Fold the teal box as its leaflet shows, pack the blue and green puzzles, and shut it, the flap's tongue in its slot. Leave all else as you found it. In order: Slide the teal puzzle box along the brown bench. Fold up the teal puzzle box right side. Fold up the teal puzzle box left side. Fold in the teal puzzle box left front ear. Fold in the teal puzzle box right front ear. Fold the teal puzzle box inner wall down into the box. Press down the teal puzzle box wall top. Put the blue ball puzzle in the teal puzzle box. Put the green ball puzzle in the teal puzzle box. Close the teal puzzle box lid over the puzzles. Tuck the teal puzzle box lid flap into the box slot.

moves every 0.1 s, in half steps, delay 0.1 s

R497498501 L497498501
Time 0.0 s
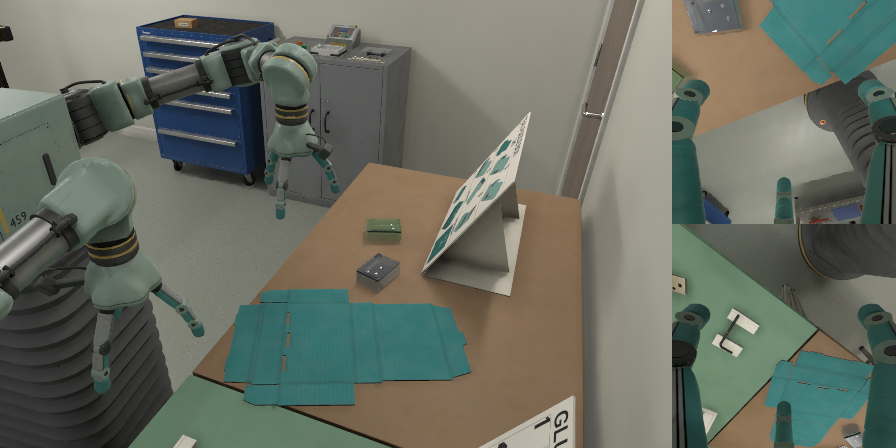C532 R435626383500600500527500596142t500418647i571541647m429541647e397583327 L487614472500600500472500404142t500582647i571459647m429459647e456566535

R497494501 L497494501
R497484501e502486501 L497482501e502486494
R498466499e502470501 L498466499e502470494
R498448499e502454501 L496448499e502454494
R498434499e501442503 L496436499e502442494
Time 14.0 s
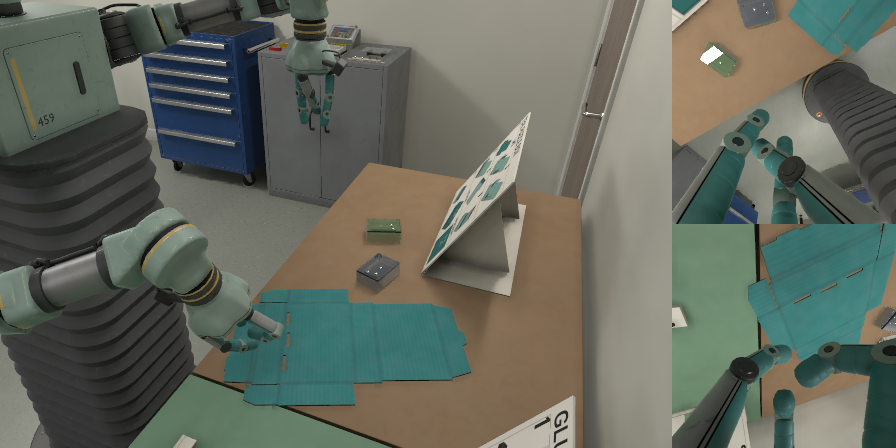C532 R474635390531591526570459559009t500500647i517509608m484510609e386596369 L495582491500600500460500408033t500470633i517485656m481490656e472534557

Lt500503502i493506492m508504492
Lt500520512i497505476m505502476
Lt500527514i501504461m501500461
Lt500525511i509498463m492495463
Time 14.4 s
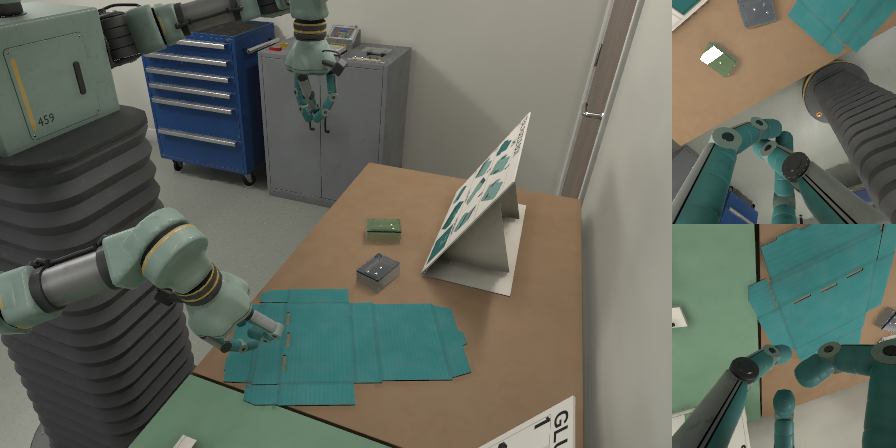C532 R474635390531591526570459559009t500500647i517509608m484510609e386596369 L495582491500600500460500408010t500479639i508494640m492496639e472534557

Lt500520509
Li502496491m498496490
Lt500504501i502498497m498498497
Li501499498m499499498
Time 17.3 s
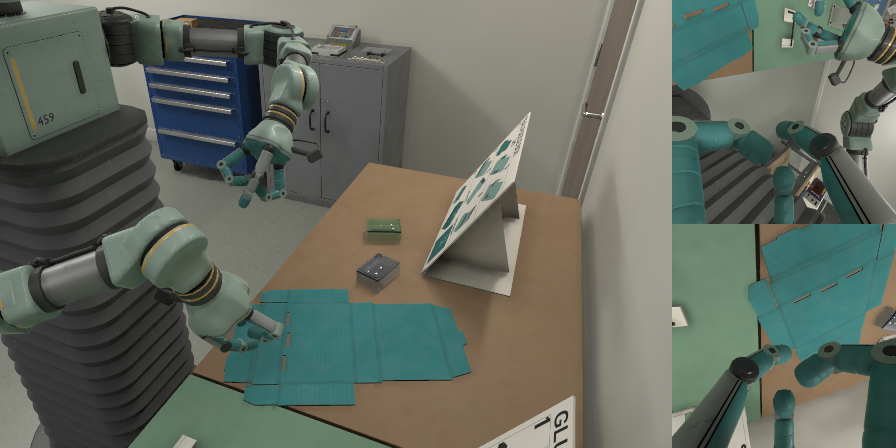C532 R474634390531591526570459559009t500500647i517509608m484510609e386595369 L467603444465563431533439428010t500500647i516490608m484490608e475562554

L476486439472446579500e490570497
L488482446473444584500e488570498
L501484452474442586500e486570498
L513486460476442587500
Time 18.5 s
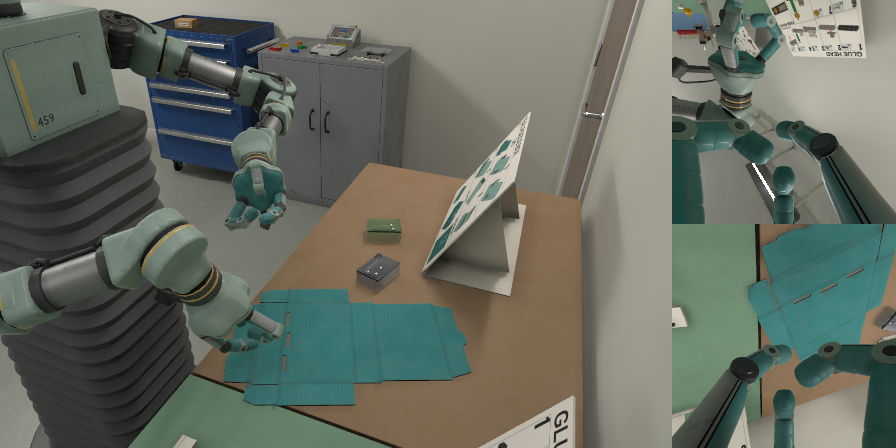C532 R474635390531591526570459559009t500500647i517509608m484510609e386596369 L479599422522502403585549521010t500500647i516490608m484490608e469590550

L554538497497442575500
L543546497500444570500
L531554502505446567500e491522442
L518560504511450564500e492520441
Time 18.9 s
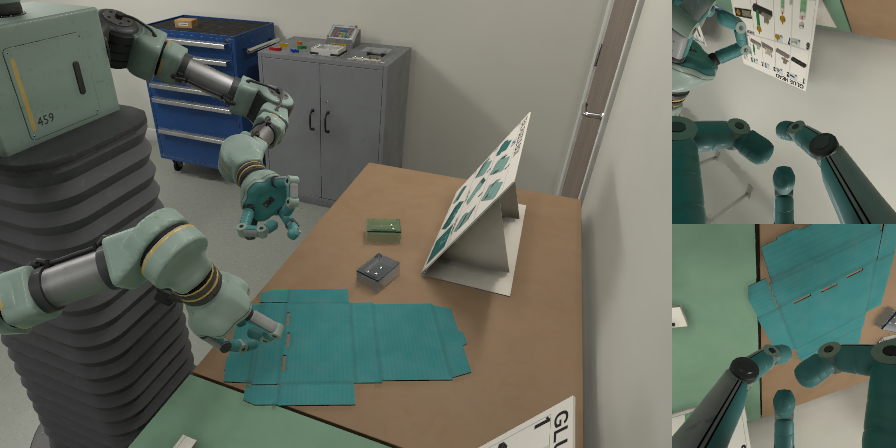C532 R474635390531591526570459559009t500500647i517509608m484510609e386596369 L489606421549516414547578541010t500500647i516490608m484490608e468595543

L506562508513454563500e493514443
L496564513516458560500e491514444
L486560517519460557500e490512446
L477556520521464553500e490510448
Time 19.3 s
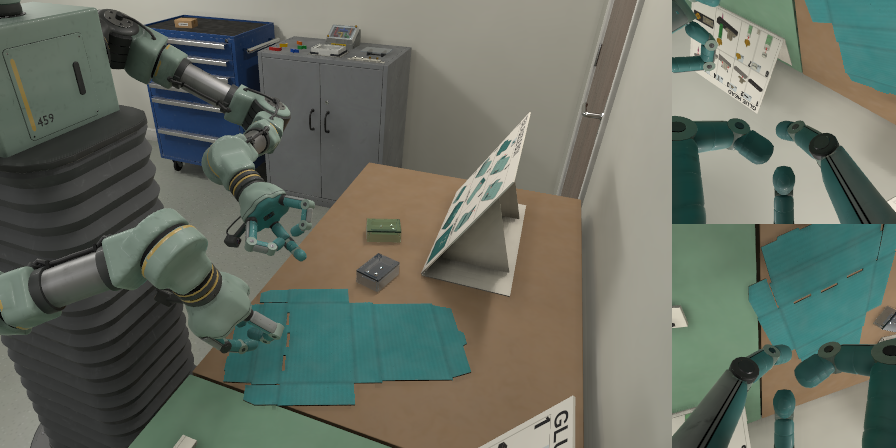C532 R474635390531591526570459559009t500500647i517509608m484510609e386596369 L491618423559541430505584554010t500500647i516490608m484490608e466599534

L470552520521466551500e491508451
L467546523520468549500
L465540522519470546500
L465532522518474542500
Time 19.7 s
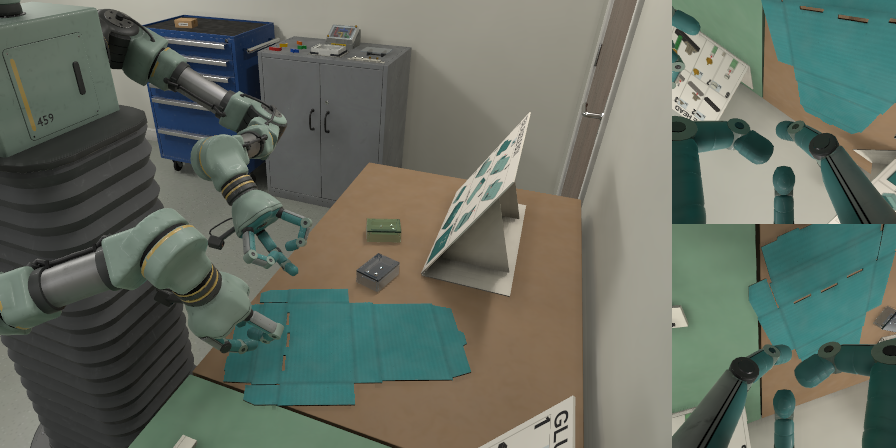C532 R474635390531591526570459559009t500500647i517509608m484510609e386596369 L486627426555565447471574561010t500500647i516490608m484490608e464601526

L465526522519476538500
L465520522518480535500e490504467
L466516520517482533500e489504469
L467512519513484530500e490504472
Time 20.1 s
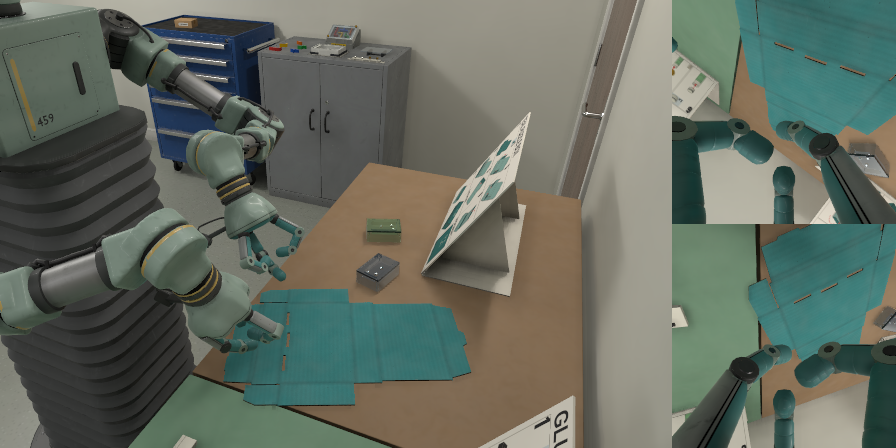C532 R474635390531591526570459559009t500500647i517509608m484510609e386596369 L481633430545580461448559562010t500500647i516490608m484490608e463601521

L469508517513484525500e492502474
L472504516512486523500e494502475
L474500515512490521500e493502477
L477500512511492518500e495500482
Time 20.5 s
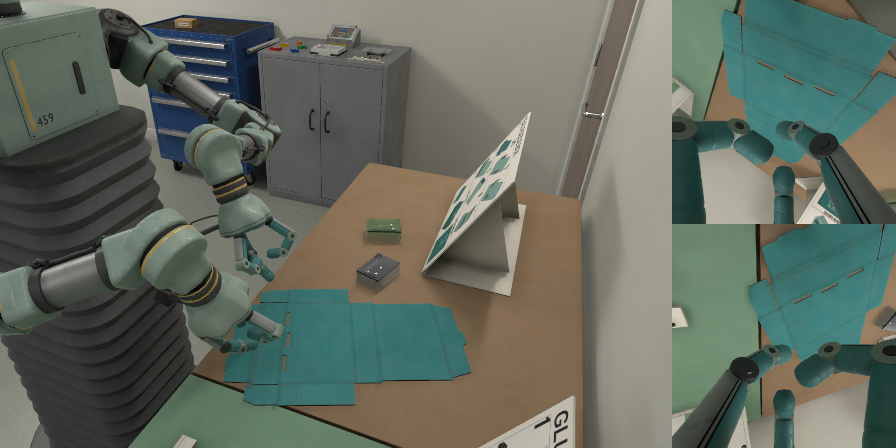C532 R474635390531591526570459559009t500500647i517509608m484510609e386596369 L476635432536589471435546561010t500500647i516490608m484490608e461602517

L480498510508494515500e495500484
L484498510506494513500e496500486
L487496508505496510500e495500488
L489498507504496508500e497500491
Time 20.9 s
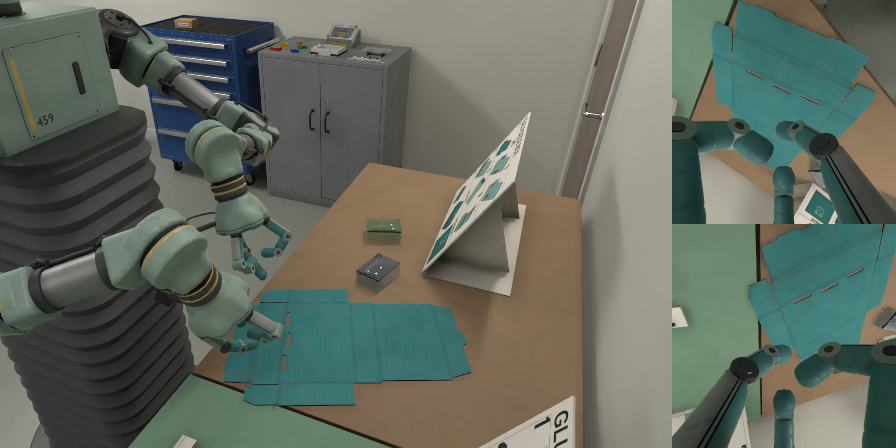C532 R474635390531591526570459559009t500500647i517509608m484510609e386596369 L473635434529593476430537560010t500500647i516490608m484490608e461602515

L492496504e496502492
hold
L497496503
hold
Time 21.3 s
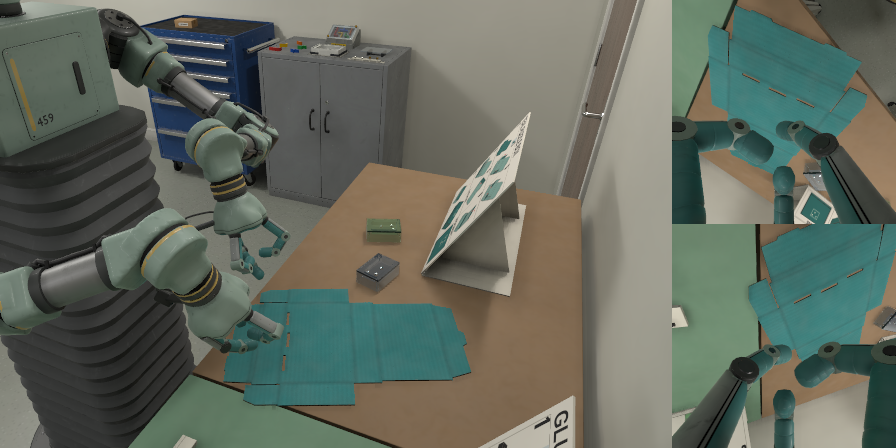C532 R474635390531591526570459559009t500500647i517509608m484510609e386596369 L472635434527594478428534560010t500500647i516490608m484490608e460602514

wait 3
L498496506
L496494507
hold
hold
L499496504
